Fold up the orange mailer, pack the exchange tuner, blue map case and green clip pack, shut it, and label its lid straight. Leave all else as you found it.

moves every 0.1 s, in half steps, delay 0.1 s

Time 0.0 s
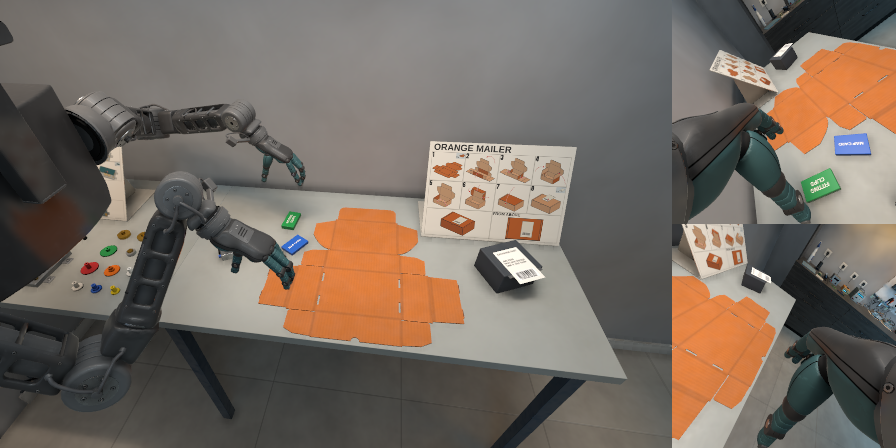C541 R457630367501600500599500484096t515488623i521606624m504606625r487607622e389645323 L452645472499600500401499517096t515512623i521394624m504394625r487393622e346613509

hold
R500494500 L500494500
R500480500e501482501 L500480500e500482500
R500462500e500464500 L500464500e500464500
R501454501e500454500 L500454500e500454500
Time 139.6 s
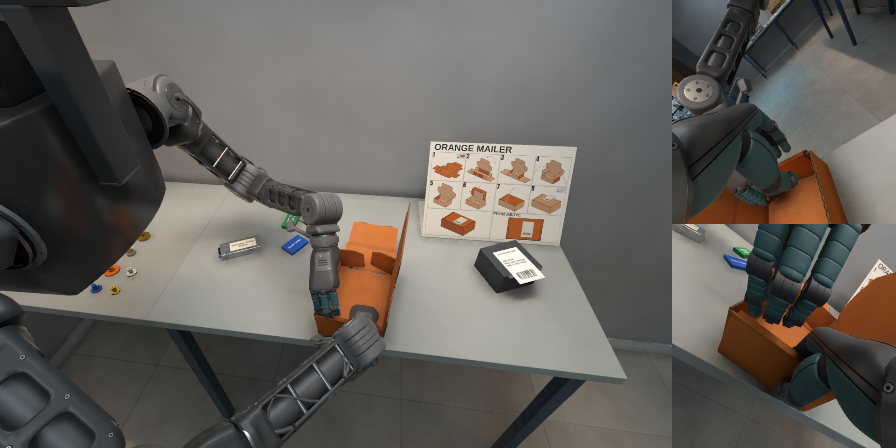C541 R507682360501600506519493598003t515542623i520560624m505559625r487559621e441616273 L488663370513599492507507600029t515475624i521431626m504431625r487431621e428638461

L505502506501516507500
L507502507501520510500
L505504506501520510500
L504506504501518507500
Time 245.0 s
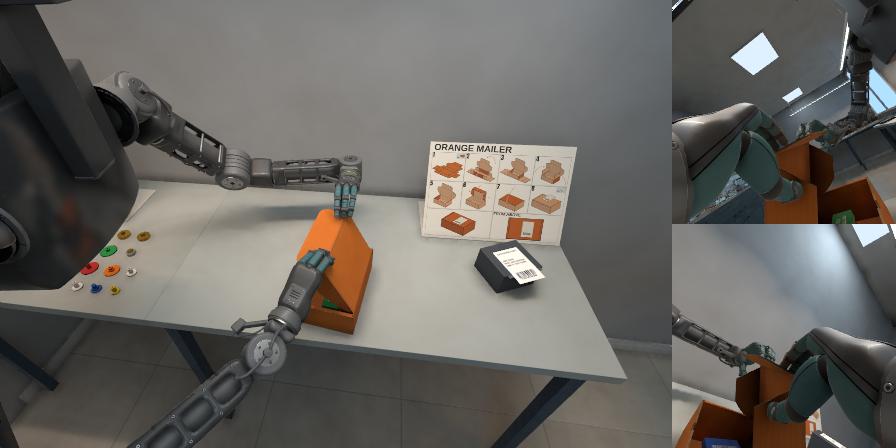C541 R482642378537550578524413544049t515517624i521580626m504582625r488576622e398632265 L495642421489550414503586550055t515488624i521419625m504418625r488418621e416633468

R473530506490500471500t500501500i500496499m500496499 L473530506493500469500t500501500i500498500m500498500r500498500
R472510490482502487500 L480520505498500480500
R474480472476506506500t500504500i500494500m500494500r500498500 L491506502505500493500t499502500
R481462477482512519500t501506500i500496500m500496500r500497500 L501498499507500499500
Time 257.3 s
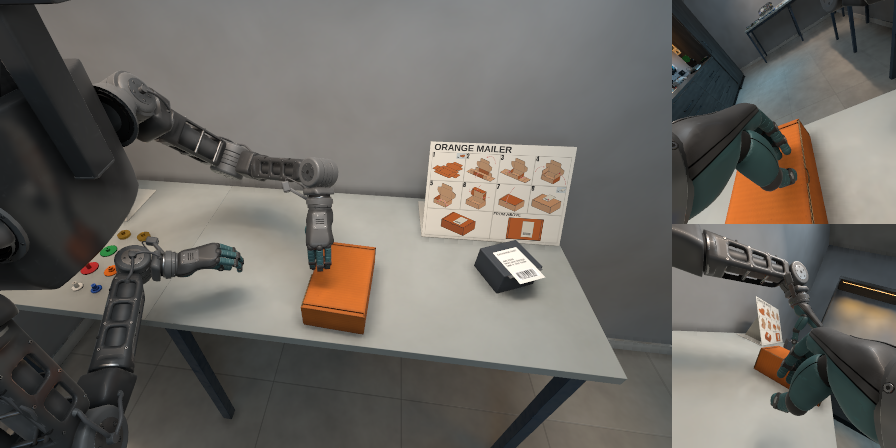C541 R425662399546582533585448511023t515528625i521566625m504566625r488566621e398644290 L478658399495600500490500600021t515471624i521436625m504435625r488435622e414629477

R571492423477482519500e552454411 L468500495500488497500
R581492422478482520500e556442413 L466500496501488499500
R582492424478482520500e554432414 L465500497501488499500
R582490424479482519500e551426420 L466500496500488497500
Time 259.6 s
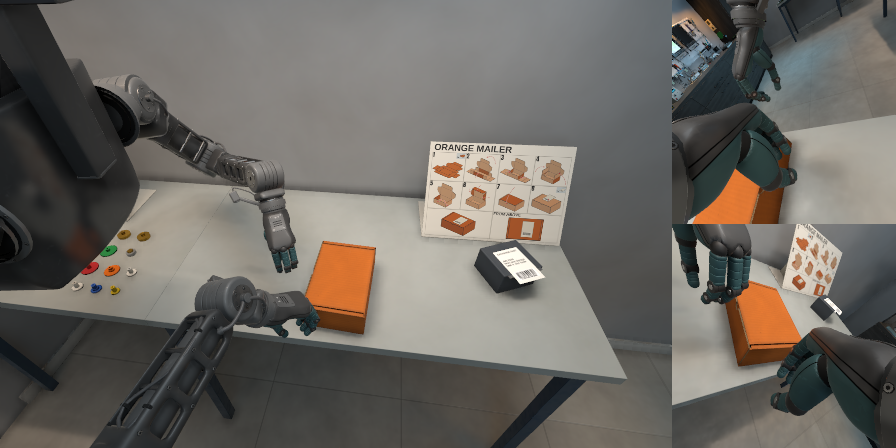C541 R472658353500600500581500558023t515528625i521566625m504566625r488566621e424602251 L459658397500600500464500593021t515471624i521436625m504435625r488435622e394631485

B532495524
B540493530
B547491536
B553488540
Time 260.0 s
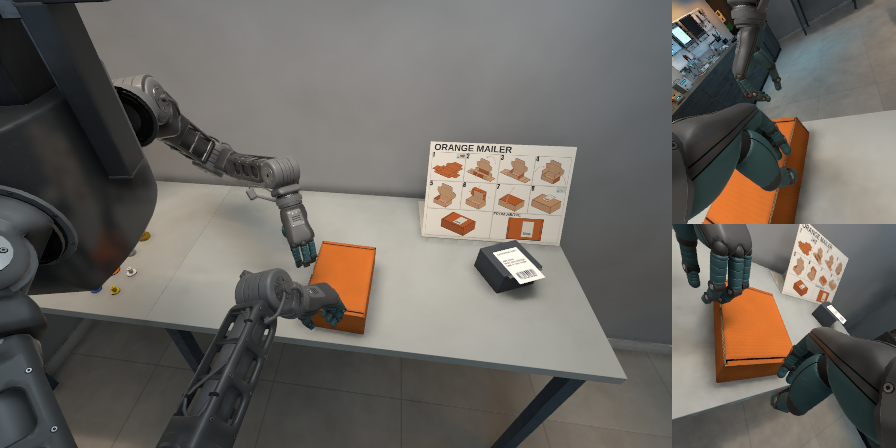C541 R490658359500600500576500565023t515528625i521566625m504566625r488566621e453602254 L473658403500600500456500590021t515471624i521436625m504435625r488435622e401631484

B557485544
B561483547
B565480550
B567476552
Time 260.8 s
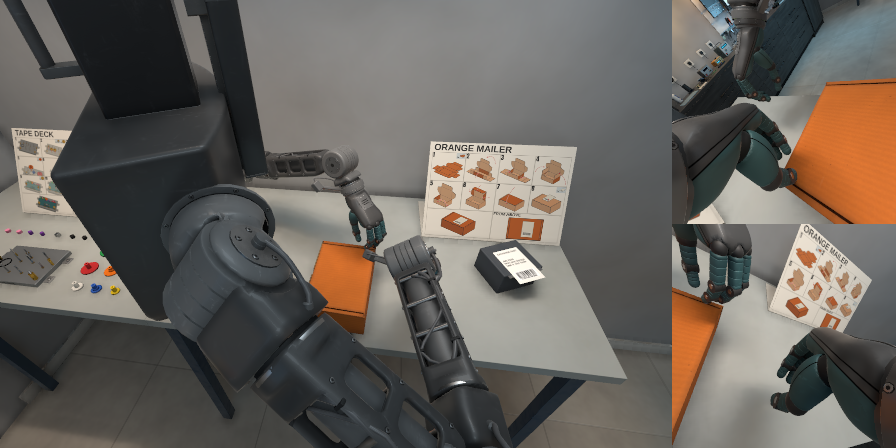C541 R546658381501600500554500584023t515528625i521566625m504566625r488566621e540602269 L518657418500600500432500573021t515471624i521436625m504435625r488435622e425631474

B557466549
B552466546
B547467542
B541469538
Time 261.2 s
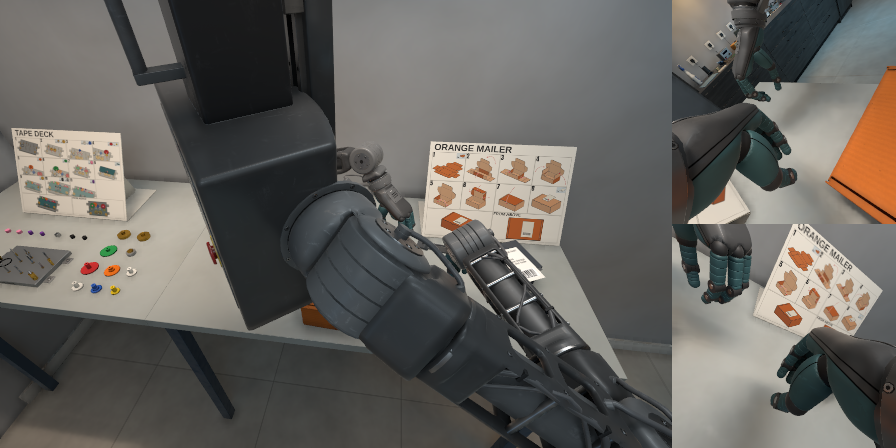C541 R570658390500600500542500591023t515528625i521566625m504566625r488566621e579602279 L536657423500600500423500563021t515471624i521436625m504435625r488435622e436631467

B534472533
B528477528
B521481522
B515486516
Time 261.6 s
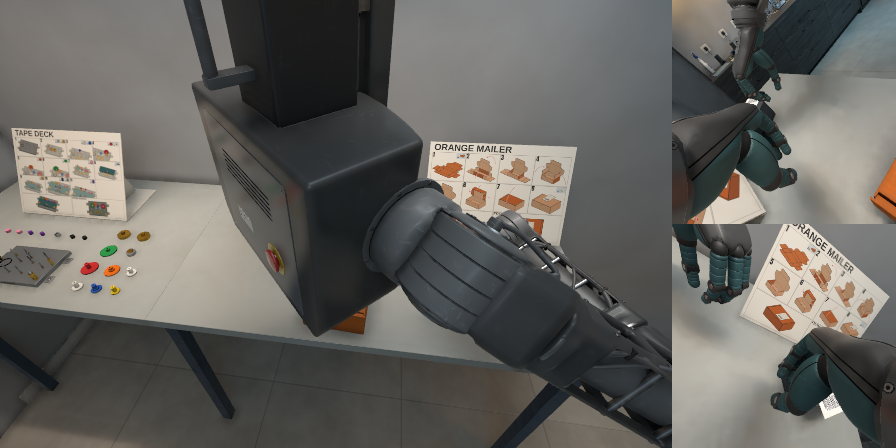C541 R582658396500600500534500594023t515528625i521566625m504566625r488566621e597602285 L546658426500600500418500557021t515471624i521436625m504435625r488435622e442631462

B509492509
hold
hold
hold
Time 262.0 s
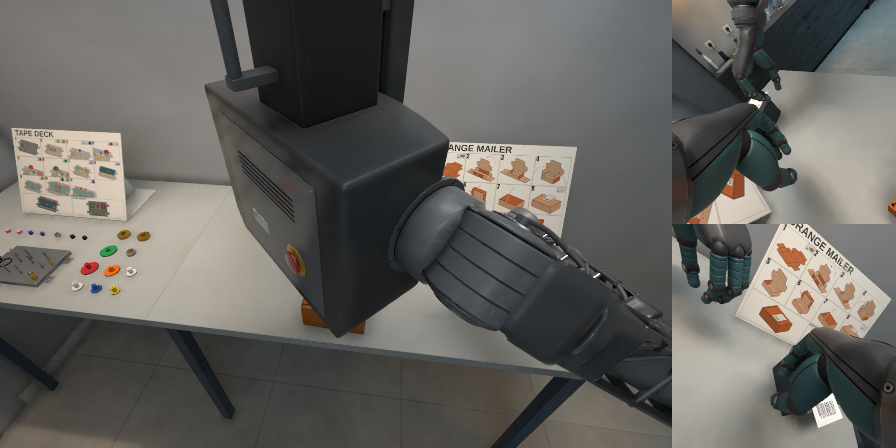C541 R585658397500600500532500595023t515528625i521566625m504566625r488566621e605602287 L548658426500600500417500555021t515471624i521436625m504435625r488435622e445631460

L500500500
hold
hold
hold
Rt500498500i500503501m500499499
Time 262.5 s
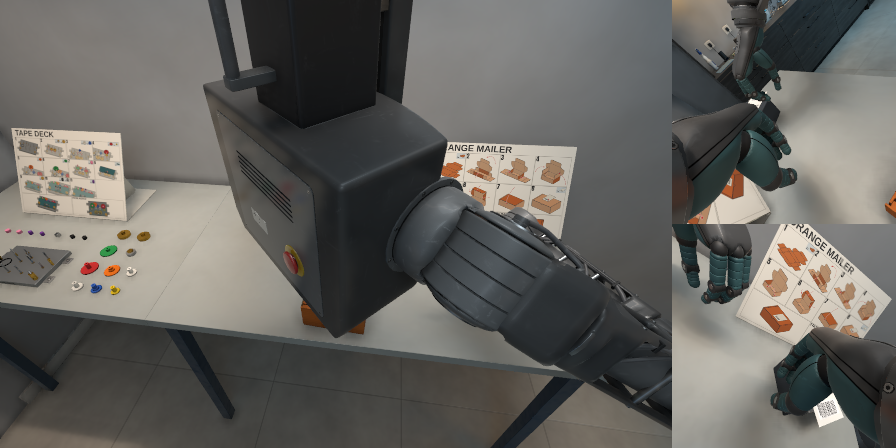C541 R585658397500600500532500595023t515528625i521566625m504566625r488566621e605602287 L548658426500600500417500555021t515471624i521436625m504435625r488435622e444631460

Rt500488502i499515503m501488491r500493497
Rt500474502i497528502m501479473r501481482
Rt500466499i495533498m502480459r502474461
Rt500472496i495524495m501493464r503481455
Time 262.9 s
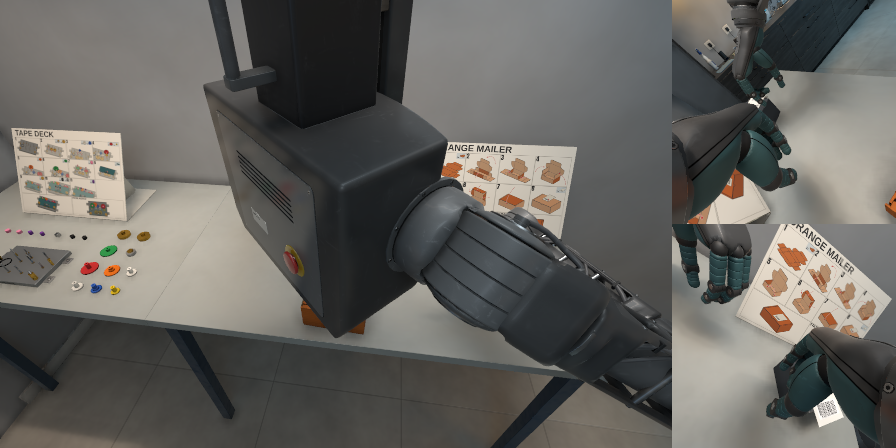C541 R585658397500600500532500595050t515504627i518593627m505545598r489546602e605602287 L548658426500600500417500555021t515471624i521436625m504435625r488435622e445631460

Ri497512496m501499478r501493468
Rt500493498m500500491
Rm500499496r500500495
Rr500501496
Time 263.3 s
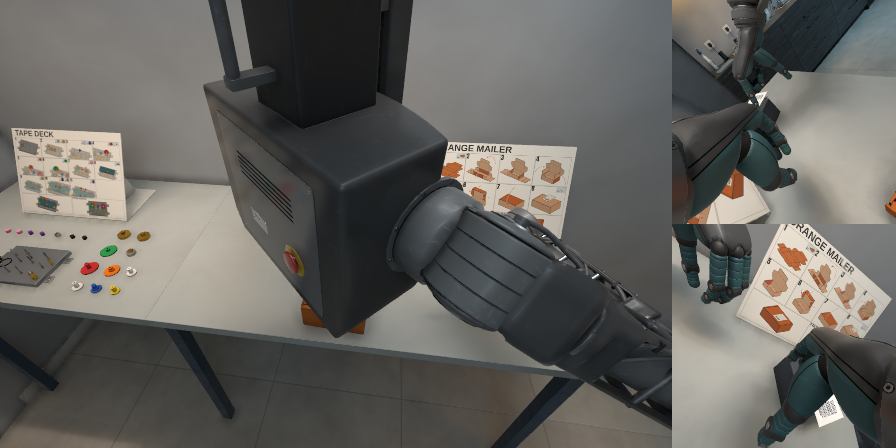C541 R585658397500600500532500595070t515488623i515601625m506544575r490539570e605602287 L548658426500600500417500555021t515471624i521436625m504435625r488435622e445631460

R504500499t500508501i500497500
R534504487513494499500t500516501i500489500
R570508476527488500500t500515501r500501499
R591512465533486500500t500512500i500494499
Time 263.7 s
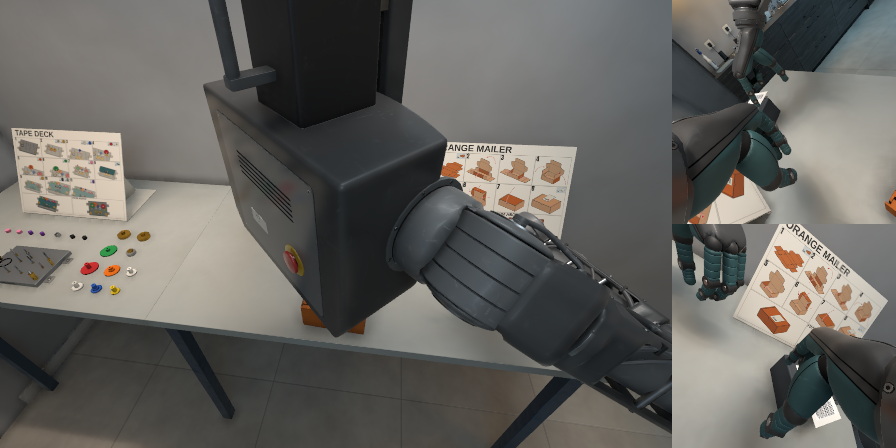C541 R591658396501600509528491596051t515502624i515591626m506544575r490540566e604598279 L548657427500600500417500555021t515471624i521436625m504435625r488435622e445631460

R589512467534486501500t500513500i500492499
R570512473534486501500t500513500i500488500
R555512477535486500500t500512500i500488500
R542512478535486500500t500510500i500488500
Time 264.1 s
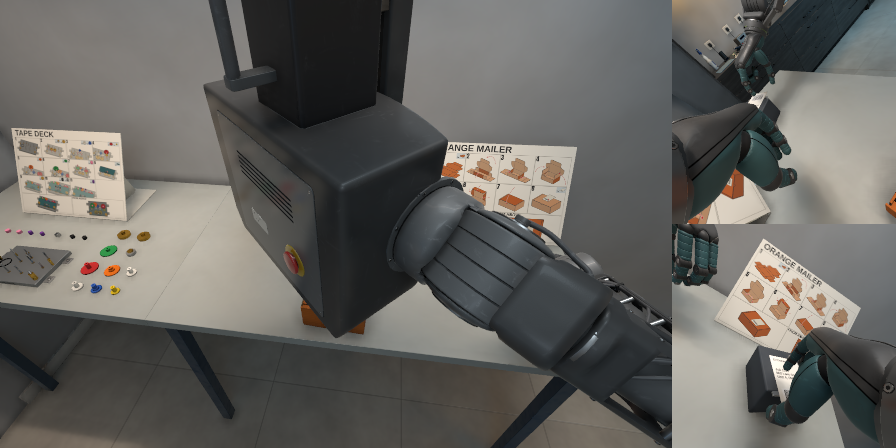C541 R607661390498594533518468593030t515516624i515579625m506544575r490540566e600591268 L548658426500600500417500555021t515471624i521436625m504435625r488435622e444631460

R536510480535486500500t500509500i500488500
R533510483534486498500t500508500i500489500
R528510483534486498500t500502500i500495500
R522512482534484501500t500503500i500497500
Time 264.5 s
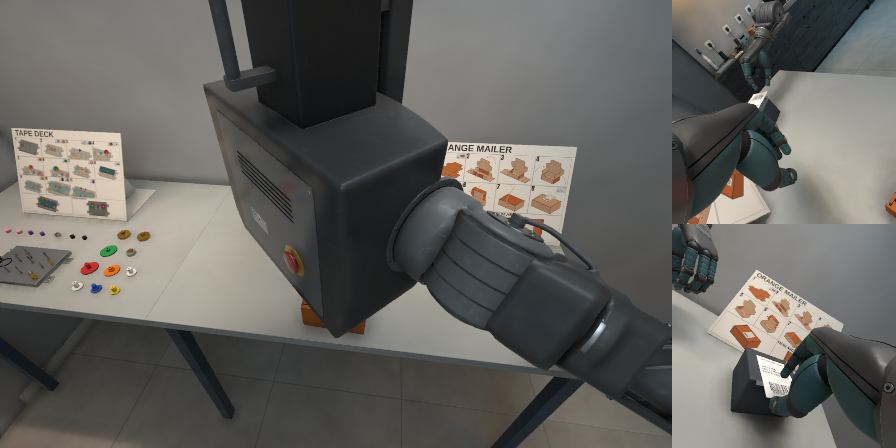C541 R613663387496585552510448585016t515525625i515568626m506543575r490540566e602585268 L548658426500600500417500555021t515471624i521436625m504435625r488435622e444631460

R519514482534484501500t500503499i500496499
R519514485534484498500t501512497i501487496m500500497r500500498
R519514485534486498500t500503499i500496499m500500499r500499500
R519514485534486501500t501508498i501492498m500500498r500500498
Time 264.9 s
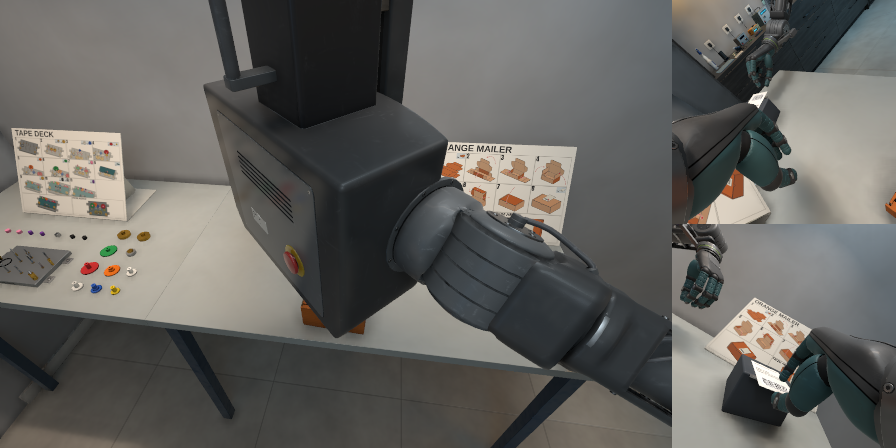C541 R618665384488568573500427568003t516533623i516558623m506543573r490540565e604590273 L548658426500600500417500555021t515471624i521436625m504435625r488435622e445631460

R519512485534486501500t500495502i499507502m500500502r500500501
R519512485533484500500
R519514485534484498500
R520514487535486500500
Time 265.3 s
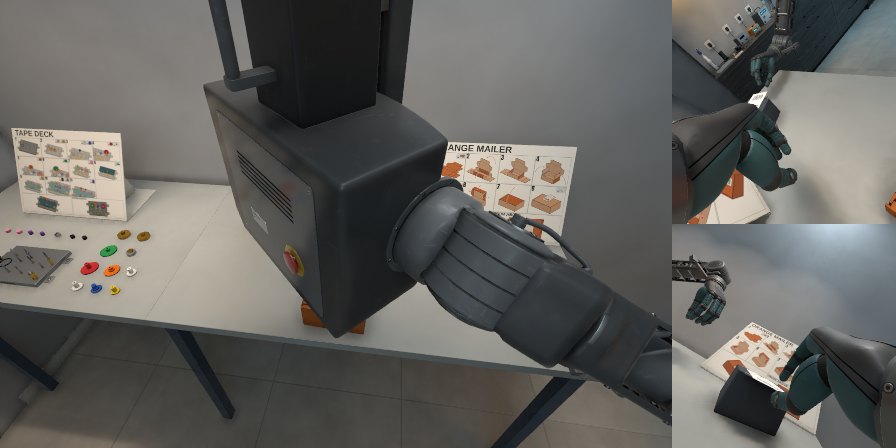C541 R622667381480548585493412548011t515529624i515564625m506544575r490540566e605599282 L548658426500600500417500555021t515471624i521436625m504435625r488435622e445631460

R519514488533486500500
R512508492520492501500
R503502497508496500500
hold
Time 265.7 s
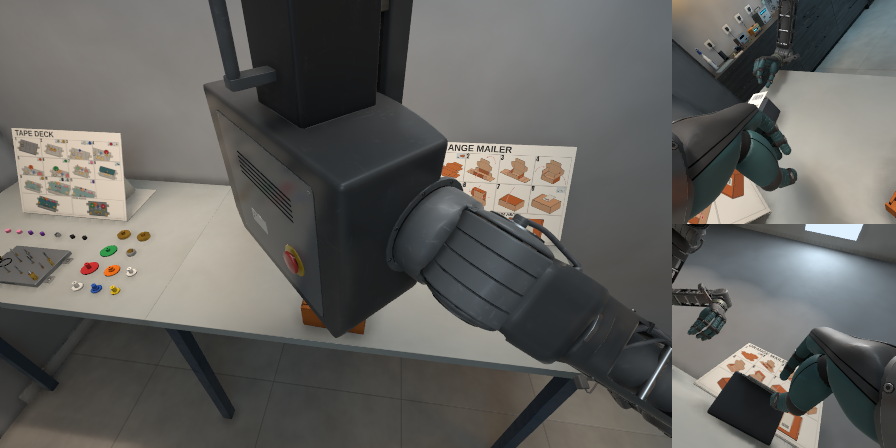C541 R624669379474534590490406533012t515528625i515565625m506544575r490540566e604607290 L548657426500600500417500555021t515471624i521436625m504435625r488435622e445631460

hold
R501500501
hold
R497502511
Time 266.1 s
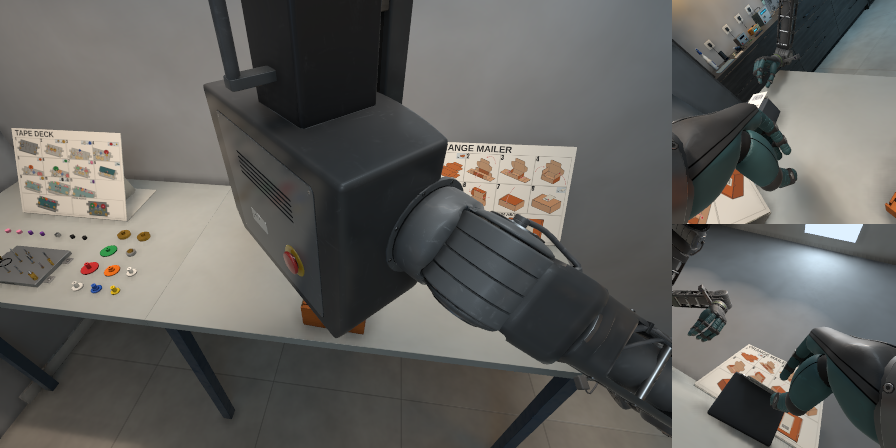C541 R624669379474534590490406533012t515528625i515565625m506544575r490540566e604607290 L548658426500600500417500555021t515471624i521436625m504435625r488435622e445631460

R484502536
R478502550
R483502546e503502521
R489500532t499507500i500496501
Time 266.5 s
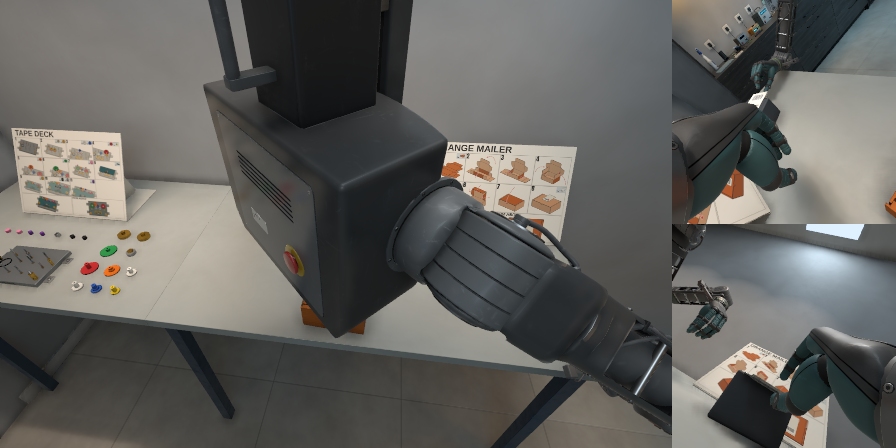C541 R621669387474534590490406533012t515528625i515565625m506544575r490540566e604608294 L548658427500600500417500555021t515471624i521436625m504435625r488435622e445631460

R492500527
R494500520t500506500i501494500
Rt500506500i501492500
Rt500505500i501493500
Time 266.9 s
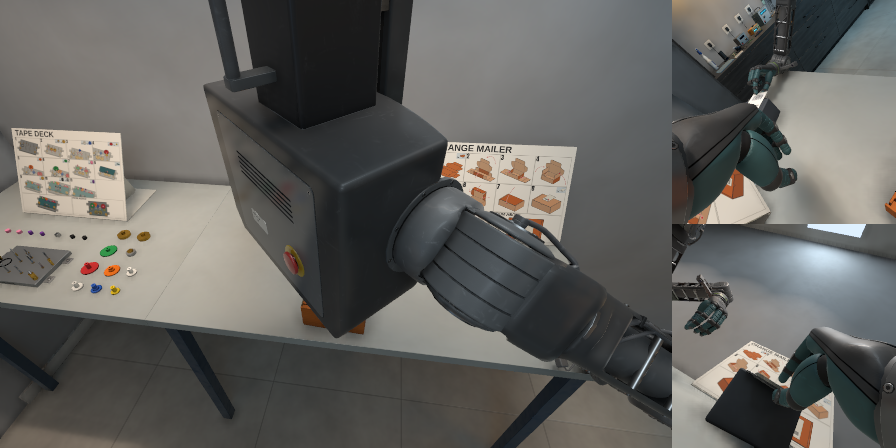C541 R619669392474534590490406533001t515535625i516559626m506544575r490540566e604609296 L548658427500600500417500555021t515471624i521436625m504435625r488435622e445631460

Rt500505500i501493500
Rt500506500i500494499
Rt501504499i501494498m500500499
Rt501508497i502490497m500500498r500500498
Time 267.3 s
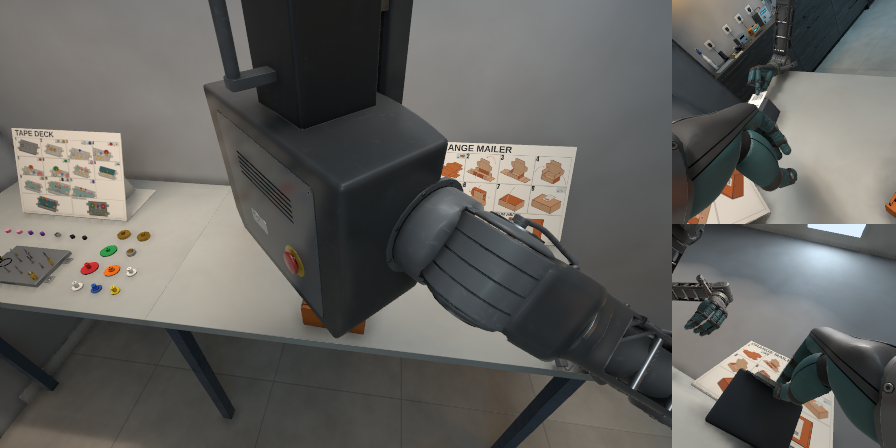C541 R619669391474534590490406533000t515539625i516554626m506544574r490540566e604609296 L548658426500600500417500555021t515471624i521436625m504435625r488435622e445631460

R500494503t501512495i502486495m500500497r500500497
R500480503503500500500i502486495m500500497
R499466501504500502500m500500497r500500497
R500456500506500503500m500500497r500500497
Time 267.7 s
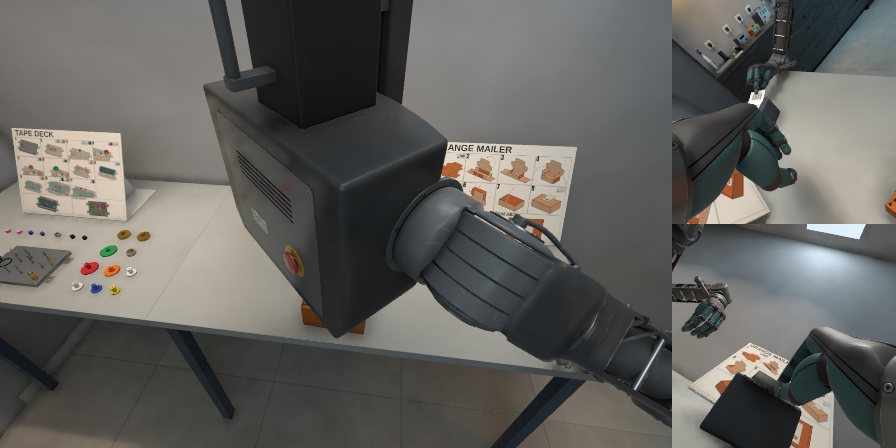C541 R619665392473532591491405531000t515541624i517552626m506544571r490540563e605607294 L548658427500600500417500555021t515471624i521436625m504435625r488435622e445631460

R502448496507500502500m500500497
R503440494508500503500m500500497r500501497
R502434496508500503500m500500497
R502434496508500503500m500500497r500501497e505464470
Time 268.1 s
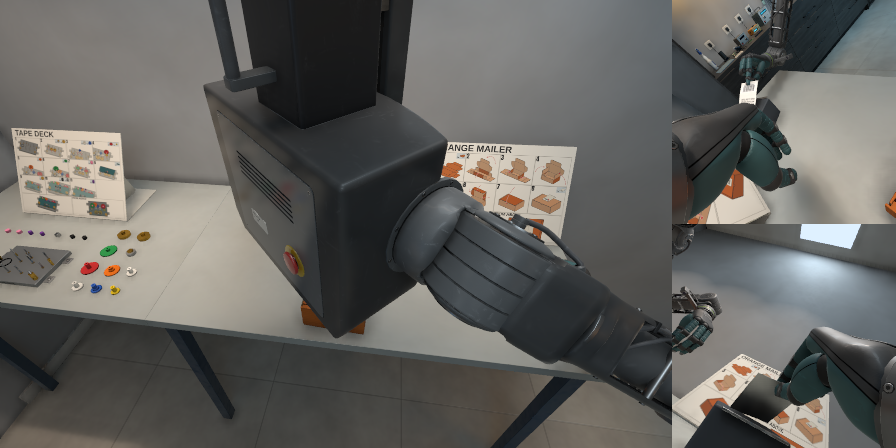C541 R619653391473527592493404526000t515541624i517551626m506544567r490541559e606602288 L548658426500600500417500555021t515471624i521436625m504435625r488435622e445631460

R502446496507500502500
R500470497m500500497r500501498
hold
hold
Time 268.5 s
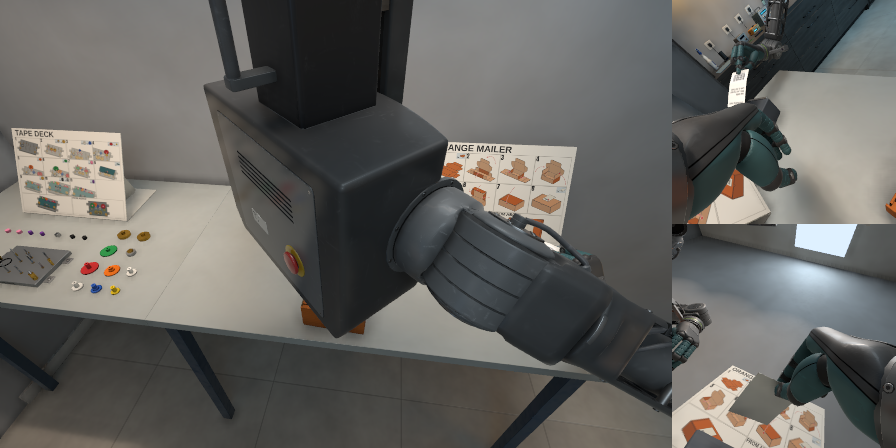C541 R620645391473524593493403523000t515541624i517551626m506544564r490542557e606598285 L548658426500600500417500555021t515471624i521436625m504435625r488435622e445631460

Rt502510496m500501499r500501499
B499501499
B495505495
R500502500 B489510489
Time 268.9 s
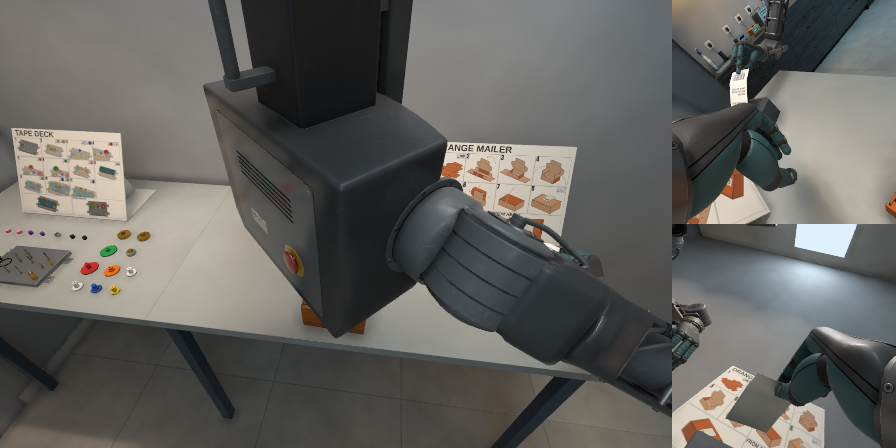C541 R619645391473524593493403523000t515541624i517551626m506545563r490543556e606598285 L548658426500600500417500555021t515471624i521436625m504435625r488435622e444631460

B483516483
B477522477
B471528472
B465532467
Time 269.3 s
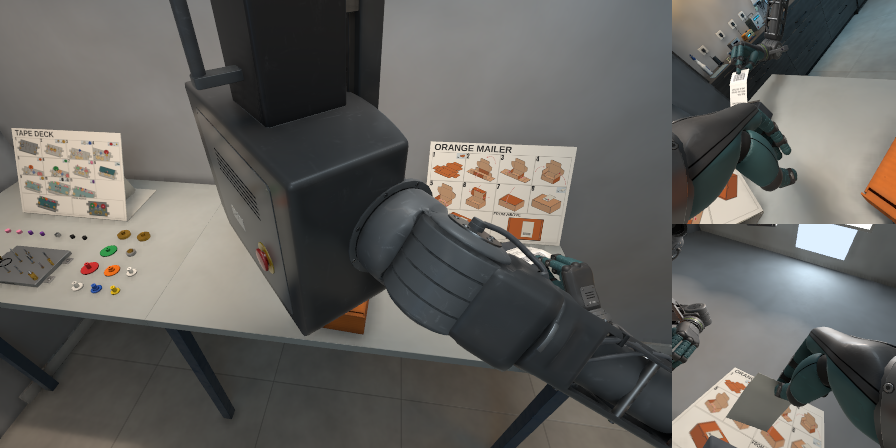C541 R609645384479524595495403524000t515541624i517551626m506545563r490543555e588598279 L540657424500600500421500561021t515471624i521436625m504435625r488435622e438631465

B459535462
B454537458
B450539455
B445539452
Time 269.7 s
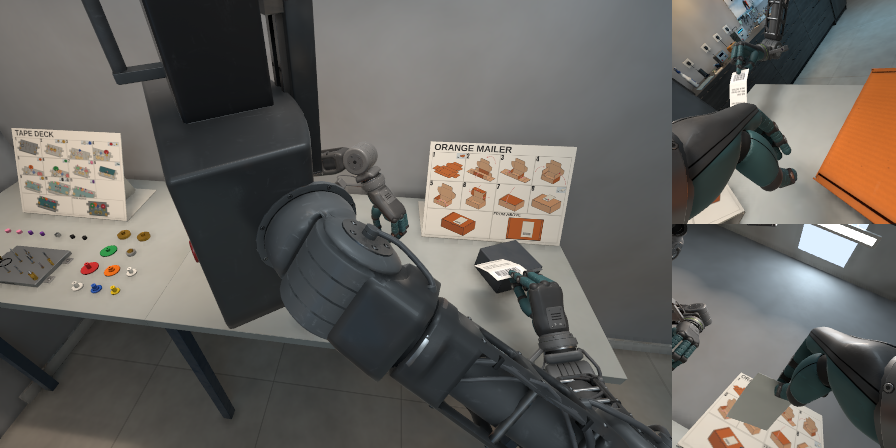C541 R586645371491524597498403524000t515541624i517551626m506545563r490543555e554598270 L523658420500600500429500570021t515471624i521436625m504435625r488435622e427631472

B441539451
B439538450
B437536449
B436533450
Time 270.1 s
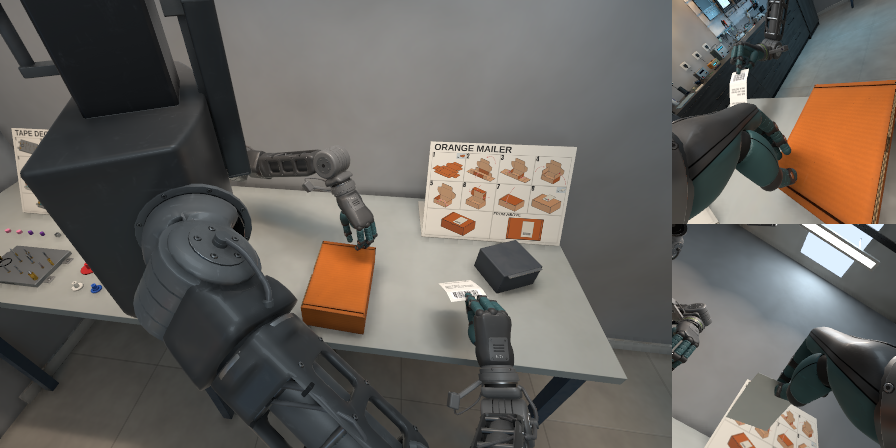C541 R556646356505524597501403524000t515541624i517551626m506545563r490543555e509598261 L501658414500600500440500580021t515471624i521436625m504435625r488435622e414631479

B437530451
B439526453
B442523456
B446519460
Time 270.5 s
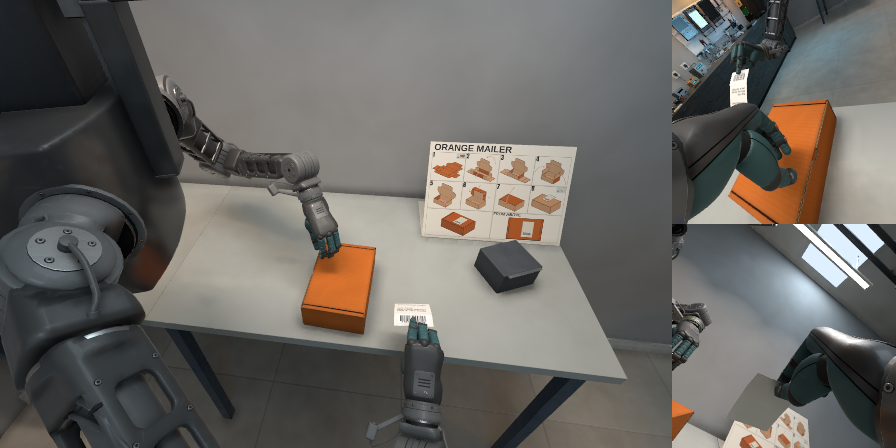C541 R529646343517524595504403524000t515541624i517551626m506545563r490543555e476598255 L481658407500600500450500587021t515471624i521436625m504435625r488435622e404631483

B451515464
B457512468
B464509473
B472506479
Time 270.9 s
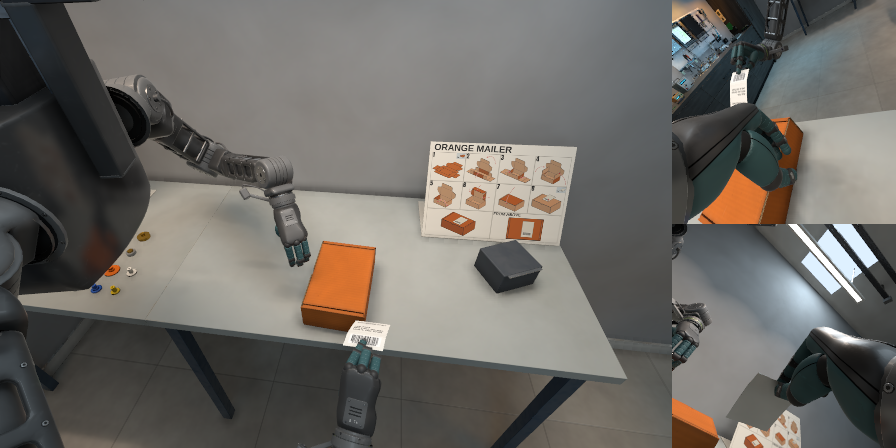C541 R503646332528524593507403523000t515541624i517551626m506545563r490543555e435598250 L462658401500600500460500592021t515471624i521436625m504435625r488435622e393631485

B480504485
B488503491
hold
hold
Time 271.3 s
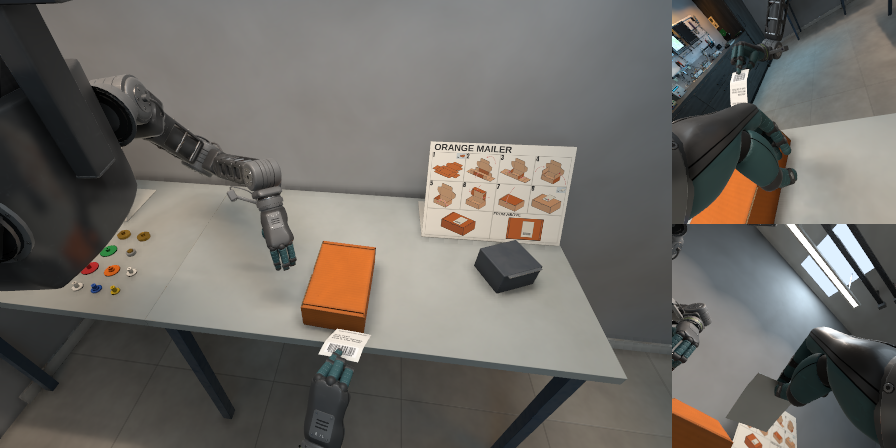C541 R495646329530524592508403523000t515541624i517551626m506545563r490543555e425598250 L456658399500600500463500593021t515471624i521436625m504435625r488435622e391631486

hold
hold
hold
hold
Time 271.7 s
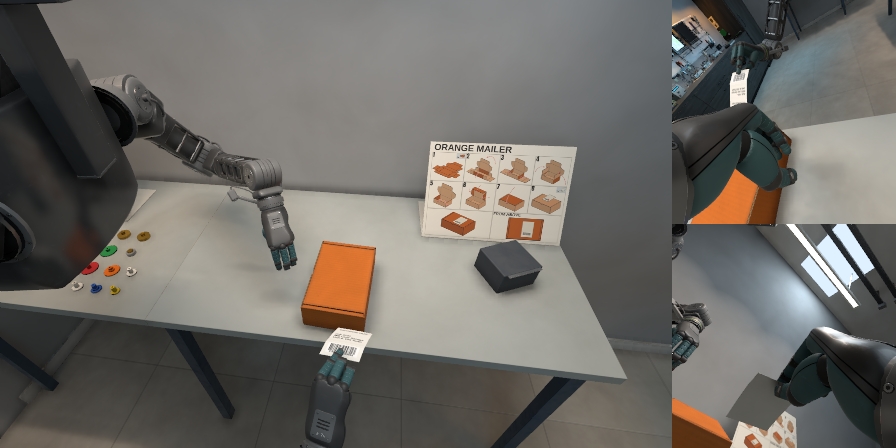C541 R496646329530524592508403523000t515541624i517551626m506545563r490543555e425598250 L457658399500600500463500593021t515471624i521436625m504435625r488435622e391631485

hold
R494502517501516501500 L521492499500502500500t500509500i500491500m500492500r500491500
R487504533501530501500 L541486500i500490500m500491500
R483504540501536504500 L551482502499504501500t500508500r500492500
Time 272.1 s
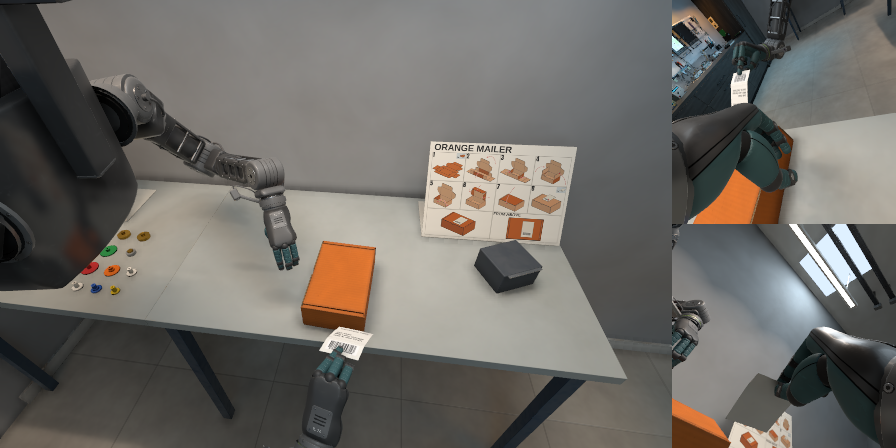C541 R495646333540524589511403521000t515541624i517551626m506545563r490543555e422599248 L461656399500600500463500593033t515477625i521429625m504429625r488428622e394631484

R486502540501536504500 L551484502
R486504540501536504500 L552484501500504503500
R486504540500536503500 L551484499501504501500
R487504542500538503500 L550484501500504500500
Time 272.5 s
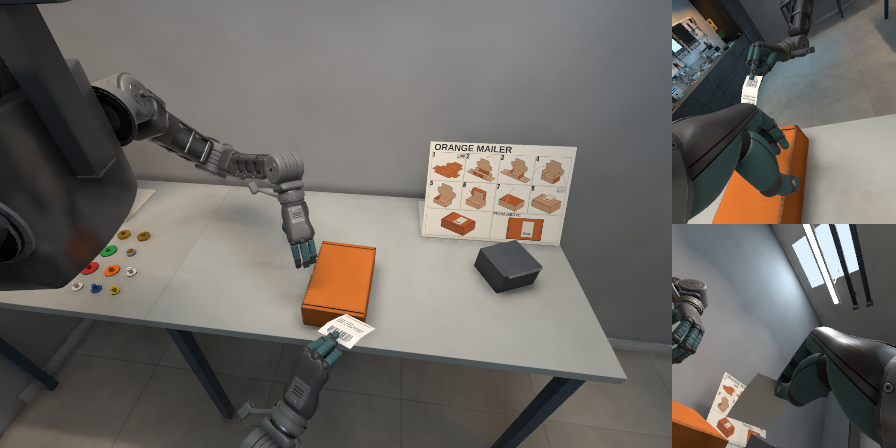C541 R493646341561525575519403517000t515541624i517551626m506545563r490543555e417603247 L472653399498600500466500594039t515480625i521426625m504426625r488425622e404631480

R486504543501538501500 L550484501500504500500
R484504545503536503500e492540521 L551482502499504501500
R487502542503536503500e496542525 L552482501499504501500
R488502543500538503500e495548532 L552484501500504500500
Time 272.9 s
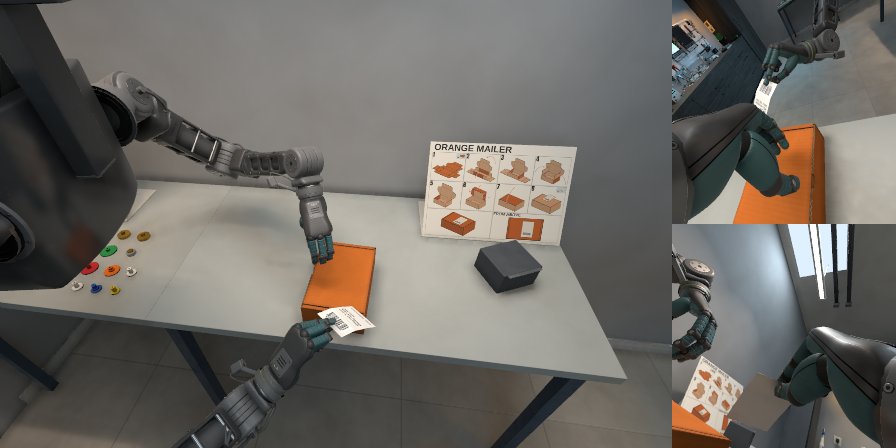C541 R491647349578525557525404509000t515541624i517551626m506545563r490543555e414611251 L483649399497600499469500595039t515480625i521426625m504426625r488425622e413629476

R487504545500538503500 L550484501500504500500
R487504548500536503500 L550484501
R490504548500536503500 L551484502500504500500
R491502552500538503500 L552488503500506500500
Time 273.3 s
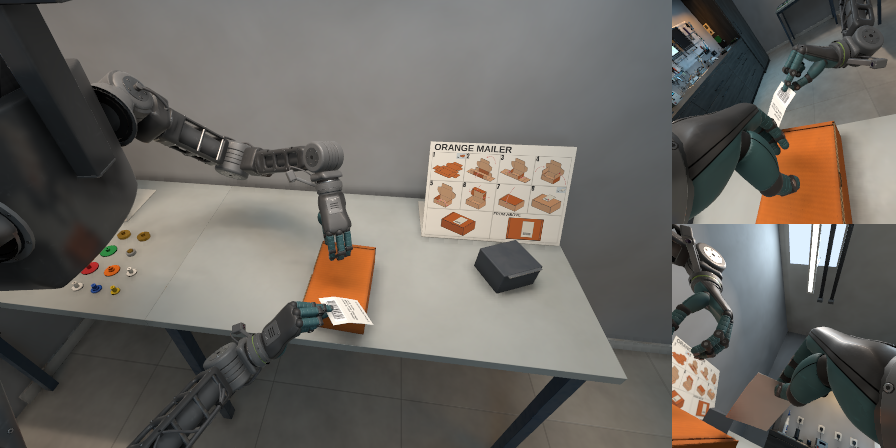C541 R489648358590528534529404502000t515541624i517551626m506545563r490543555e413623261 L493646399497600499472500596039t515480625i521426625m504426625r488425622e422626472

R491502558501538504500 L552494506499506501500
R490502566501536504500e499562596 L551504510500506503500
R494502573500536503500e503558612 L549512512500508503500
R499502591500536503500e500554636 L547520516499510501500
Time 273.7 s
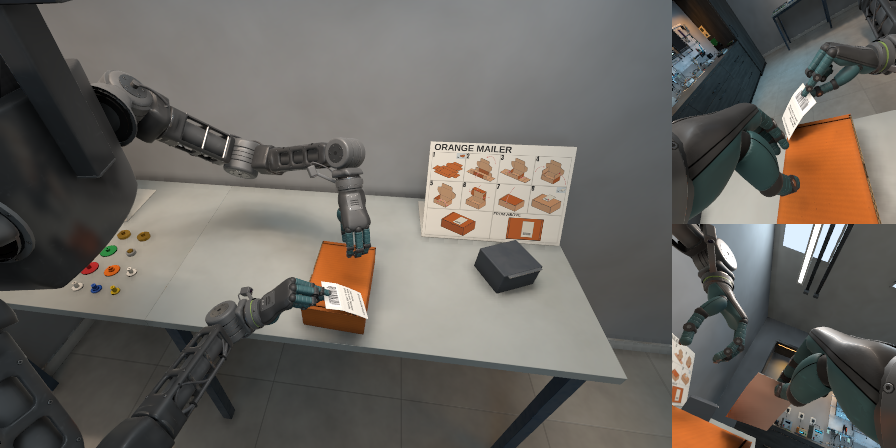C541 R488649368595530512531405494000t515541624i517551626m506545563r490543555e412634275 L503646400495600499476500597039t515480625i521426625m504426625r488425622e428623469

R502502605503536503500e498546657 L545524519499510501500
R503502612503536503500e498528671 L542526519501508501500
R502502605500534503500e496510664 L539524516501508501500
R502498567500522503500 L525516509499506501500
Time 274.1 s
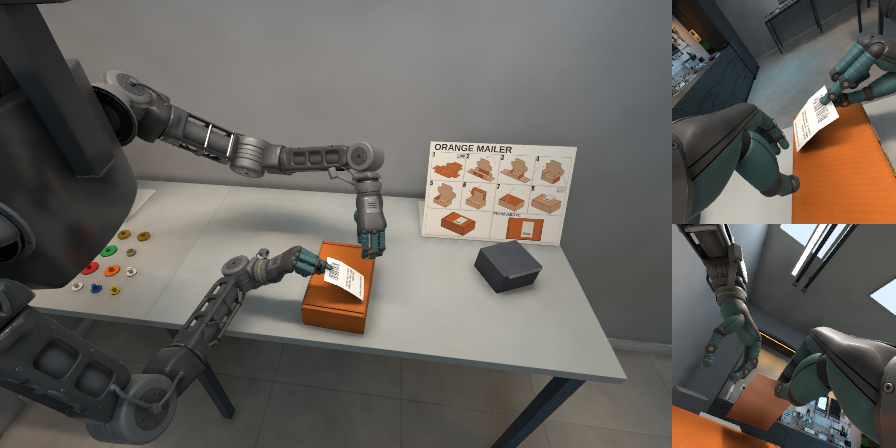C541 R489650391593532484529406484000t515541624i517551626m506545563r490543555e413643315 L513652404493600499484500599039t515480625i521426625m504426625r488425622e435619463

R499498525
hold
hold
hold
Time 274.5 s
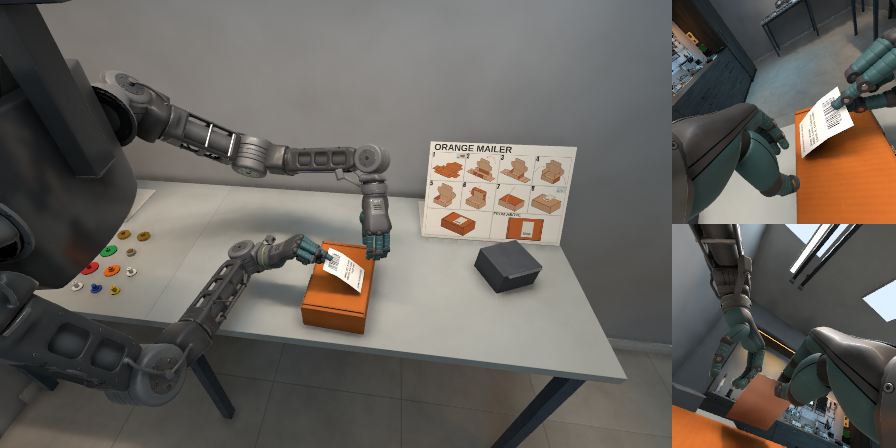C541 R489649394593533481530406483000t515541624i517551626m506545563r490543555e413643320 L514653404493600498485501599039t515480625i521426625m504426625r488425622e436618462

hold
R501500499 L501500501
R503498500
hold
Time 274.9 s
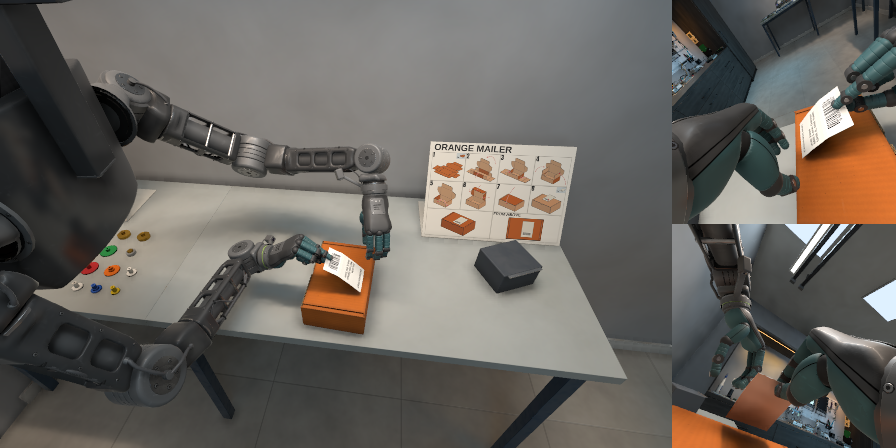C541 R489649394593533481530406483000t515541624i517551626m506545563r490543555e413643320 L514653405493600498485501599039t515480625i521426625m504426625r488425622e436618462

hold
L501500499
hold
R500506500503502500500
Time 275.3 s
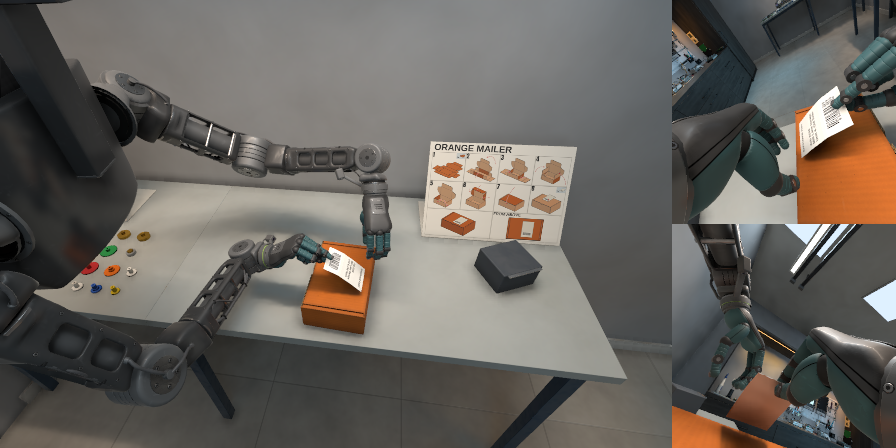C541 R489649394593533481530406483000t515541624i517551626m506545563r490543555e413643320 L515652405493600498485501599039t515480625i521426625m504426625r488425622e436618462

R499518501506504500500
R494526503506502503500
R490528504504500507500
R489526502504500510500t502510497
